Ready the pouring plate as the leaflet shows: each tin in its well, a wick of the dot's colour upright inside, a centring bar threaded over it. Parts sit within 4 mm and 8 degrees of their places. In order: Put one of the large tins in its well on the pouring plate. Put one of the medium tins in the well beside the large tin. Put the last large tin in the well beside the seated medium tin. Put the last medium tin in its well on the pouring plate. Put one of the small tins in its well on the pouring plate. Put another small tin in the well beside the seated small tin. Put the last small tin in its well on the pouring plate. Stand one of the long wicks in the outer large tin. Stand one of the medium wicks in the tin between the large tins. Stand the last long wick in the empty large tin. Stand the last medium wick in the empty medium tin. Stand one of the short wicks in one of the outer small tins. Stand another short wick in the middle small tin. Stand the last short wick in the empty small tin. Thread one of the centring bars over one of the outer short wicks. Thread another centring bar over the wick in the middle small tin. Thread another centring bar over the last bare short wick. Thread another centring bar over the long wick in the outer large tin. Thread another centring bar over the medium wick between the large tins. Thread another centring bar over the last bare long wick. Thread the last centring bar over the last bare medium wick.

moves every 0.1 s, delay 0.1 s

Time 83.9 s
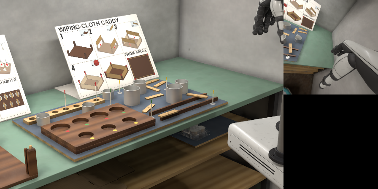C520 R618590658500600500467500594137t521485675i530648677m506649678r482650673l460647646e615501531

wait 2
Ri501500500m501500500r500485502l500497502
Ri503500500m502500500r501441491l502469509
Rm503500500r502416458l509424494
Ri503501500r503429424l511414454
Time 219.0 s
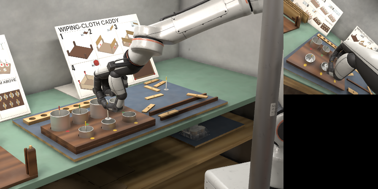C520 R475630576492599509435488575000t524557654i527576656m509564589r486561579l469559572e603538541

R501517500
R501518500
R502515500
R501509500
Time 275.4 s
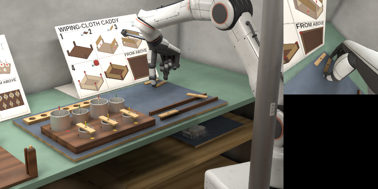C520 R520644696500600500553500585049t521518676i521615678m509562606r486557593l469556584e568557585

hold
Rt500506500i500495500
hold
Ri500495500
Rt500504500i500495500
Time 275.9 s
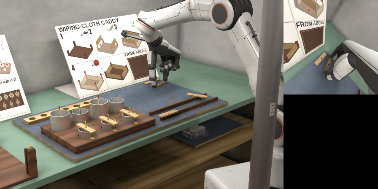C520 R520645696500600500553500585043t521522676i521611678m509562606r486557593l469556584e568557585

Rt500504500
Rt500504500i500495500
Rt500504500i500495500
Rt500504500
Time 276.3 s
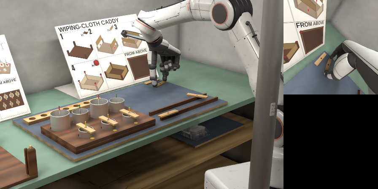C520 R520645696500600500553500585037t521526677i521606678m509562606r486557593l469556584e568557585

Rt500504500i500495500
Rt500501500i500499500
Rt500504499i500495499m500500498r500501499l501500499
Rt501506499i501494499m500499495r500500496l501501496
hold
Rm500500495r500500496l501501496
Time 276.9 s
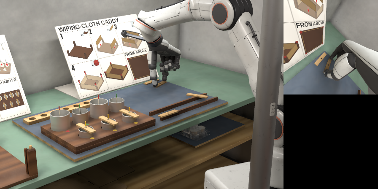C520 R520645696500600500553500585034t521528676i521604678m509562604r486557592l470556583e568557585

Rt500506499m500500495r500500496l500501497
Rr500500496l500501497
Rm500500496r500501496l500501497
R501498500m500500496r499501496l500501497
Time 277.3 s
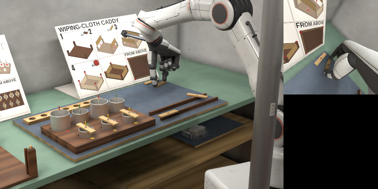C520 R520645696500600500553500585033t521528676i522604678m509561597r486557587l470558578e568557585

R501494500
R499487496m500501497r499502498l500500498
R496480491
R490478482500499500500
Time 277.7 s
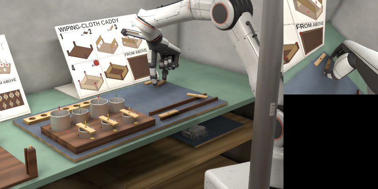C520 R519642696500600500553500585033t521528676i522604678m509562593r486558583l469559575e568557585

R483481473500497500500
R479484467500492500500
R479488467500486500500
R478490465500483500500
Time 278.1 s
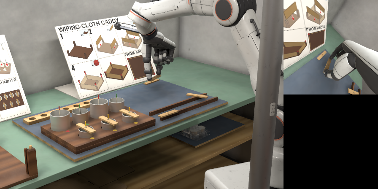C520 R512634685500600500548500588034t521528676i522604678m509562592r486559582l469558574e569552577

R474490460499484500500
R472489457499486501500
R471489455499486501500
R471489456499487500500
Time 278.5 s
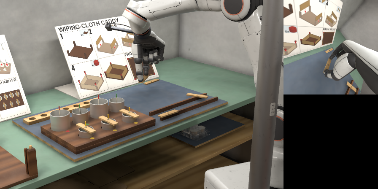C520 R501630669500600501527499596034t521528676i522604678m509562592r486559582l469558574e573547567

R471489456499487500500
R472489456499486501500
R472488456499486501500
R472489456499487501500
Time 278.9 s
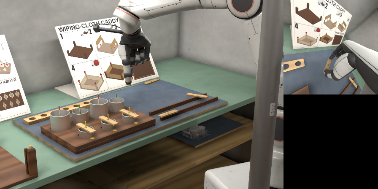C520 R488626650501600501506499600034t521528676i522604678m509562592r486559582l469558574e575544559

R472489457499487501500
R472489456499486501500
R472489456499486500500
R471490456499487500500
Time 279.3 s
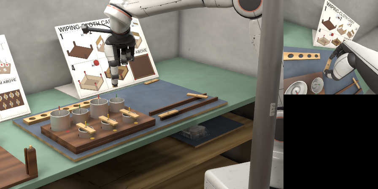C520 R475621631500600501486499599034t521528676i522604678m509562592r486559582l469558574e577542553

R471490457499487501500
R471489456499486501500
R471488457499486501500
R471489457499487501500
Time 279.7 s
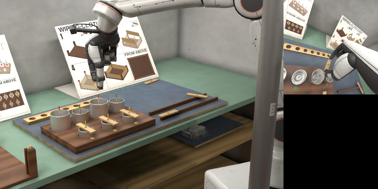C520 R462617612501600501466499594034t521528676i522604678m509562592r486559582l469558574e576542550

R471489457499486501500
R474490459499485501500
R477492465499483501500
R479495469498485501500
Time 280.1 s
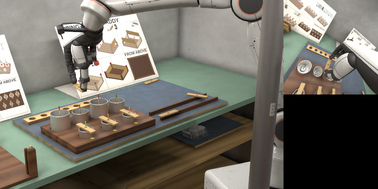C520 R449613593501600501447499585034t521528676i522604678m509562592r486559582l469558574e572543547

R479498469498491501500
R482502472499495501500
R488507481
R494508491
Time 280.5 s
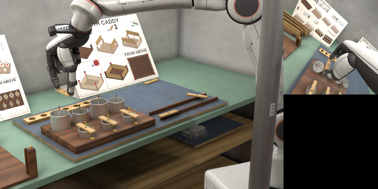C520 R440612579501600501434500575034t521528676i522604678m509562592r486559582l469558574e568545545

R498506497
R500504499
hold
hold
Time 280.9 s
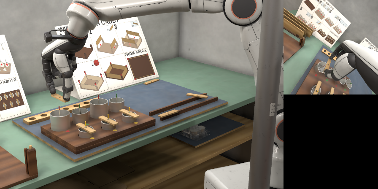C520 R438615577500600500434500575034t521528676i522604678m509562592r486559582l469558574e566545545

hold
R500502499
R499505498
R498508497500501500500
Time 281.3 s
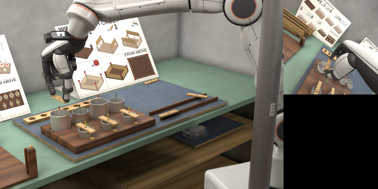C520 R437616577500600500434500575034t521528676i522604678m509562592r486559582l469558574e566545545

R498509498
R500511499
R501512499
R501512499
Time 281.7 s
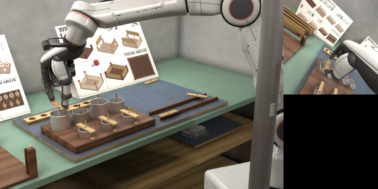C520 R436621576500600500435500576034t521528676i522604678m509562592r486559582l469558574e565546545

R501512500
R501508500
R501506500
hold
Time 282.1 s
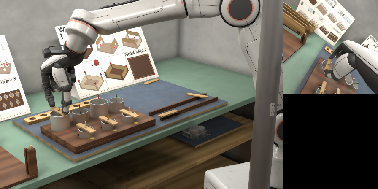C520 R436626576500600500435500576034t521528676i522604678m509562592r486559582l469558574e564546545

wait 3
Ri500494499m500501499r500501499
R501500500t500502500i500498500m500500503r500500502l501499502
Rt500495500i500505500m500500508r501497505l501497504
Rt500490500i500510500m500500509r500498509l501498509
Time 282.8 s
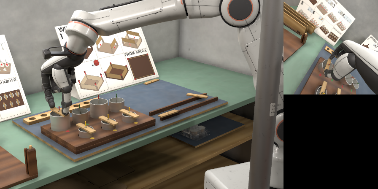C520 R436626576500600500435500576034t521528676i522604678m509563592r486560582l469558575e564546545

Rt500490500m500500509r500499506l501499507
Rm500499507r500501505l500500505
Rr500500503l500500502
Rr500500503
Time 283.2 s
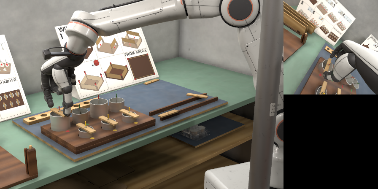C520 R436626576500600500435500576048t521519676i522614678m509562604r486558591l470556583e564546545

Rr500499502
R501498500
R501491500
R503483503
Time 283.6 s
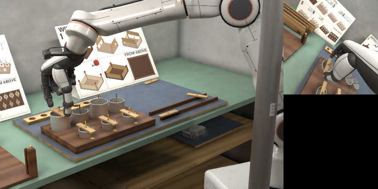C520 R436626576500600500435500576049t521518676i522614678m509561606r486557594l470556584e564546545

R510478515
R516479527500501500500
R519485531500506500500
R518495530500512500500
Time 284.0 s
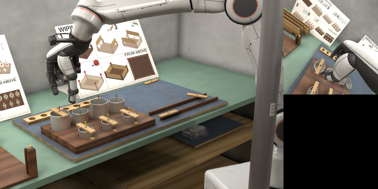C520 R441617584500600500436500577049t521518676i522614678m509561606r486557594l470556584e568545546

R519501532500516500500
R522503537500518499500
R526504543501517499500
R527506546501516499500
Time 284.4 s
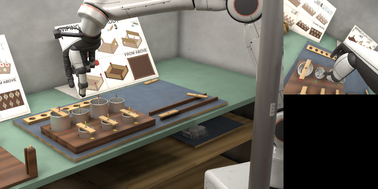C520 R449618598499600499456500590049t521518676i522614678m509561606r486557594l470556584e570544548

R528506547501516500500
R528506548501516499500
R528505547501516499500
R528505547501516499500
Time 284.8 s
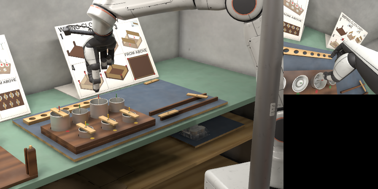C520 R461621619499600499478500598049t521518676i522614678m509561606r486557594l470556584e571544552

R529506548501516499500
R528506547501516500500
R528506547501516500500
R528505547501515499500
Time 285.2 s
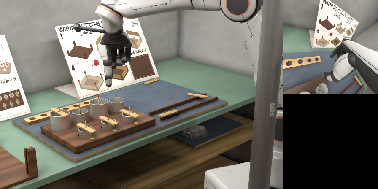C520 R474623639499600499502501600049t521518676i522614678m509561606r486557594l470556584e570545558

R528505547501516499500
R527505547501516499500
R528506547501516499500
R529506548501516500500
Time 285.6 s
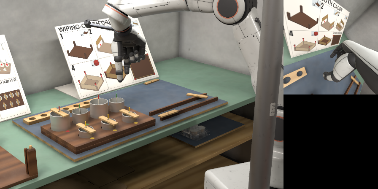C520 R485626660500600499526501597049t521518676i522614678m509561606r486557594l470556584e566549566

R528505547501515500500
R528505547501515499500
R527505545501516499500
R526505543501517500500
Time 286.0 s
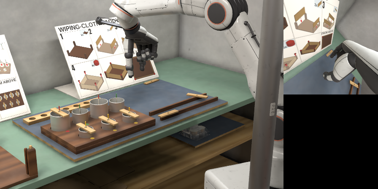C520 R498629681500600499548501588049t521518676i522614678m509561606r486557594l470556584e563555577

R520505534501518500500
R516506527501517499500
R517511529501511499500
R519516531
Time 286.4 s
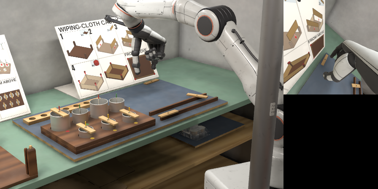C520 R506632695499600499568501573049t521518676i522614678m509561606r486557594l470556584e557567590

R516518524
R508516512
R503511504501500500500
R501506500
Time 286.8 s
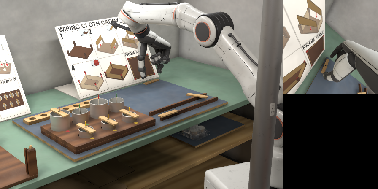C520 R511639704500600499569501572049t521518676i522614678m509561606r486557594l470556584e557573596

R500502499
hold
hold
hold
hold
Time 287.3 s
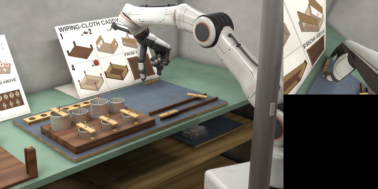C520 R511640704500600500570500572049t521518676i522614678m509561606r486557594l470556584e557573596

hold
hold
R502498498
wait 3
R501501500
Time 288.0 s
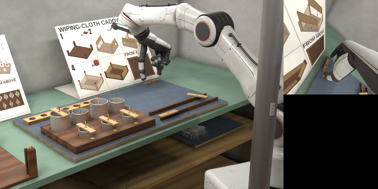C520 R511640704500600500569500572049t521518676i522614678m509561606r486557594l470556584e557572596

R501503500
R502504499
R502505499
R502506499
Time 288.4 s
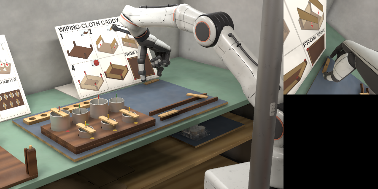C520 R512642704500600500569500572049t521518676i522614678m509561606r486557594l470556584e557572596

R502509499
hold
R501501500
hold
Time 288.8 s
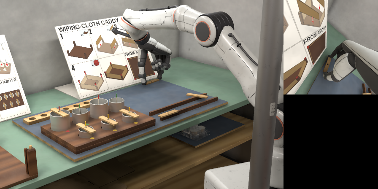C520 R512645704500600500569500572049t521518676i522614678m509561606r486557594l470556584e557572596

Rt500506500i500495500
hold
Ri500495500
Rt500501500i500499500
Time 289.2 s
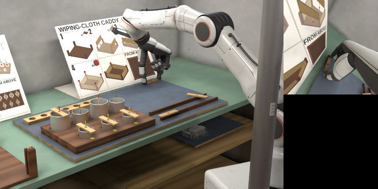C520 R512645704500600500569500572043t521522677i522611678m509561606r486557594l470556584e557573596

R501499499t500505500i500494500m500500497r500501497l501500498
Rt500506499i500493499m500499495r500500496l501501496
Rt500507499r500500496
Rt500506499i500494499m500500495r500500496l501501496
Rt500505500i500496500m500500495r500500496l500501497
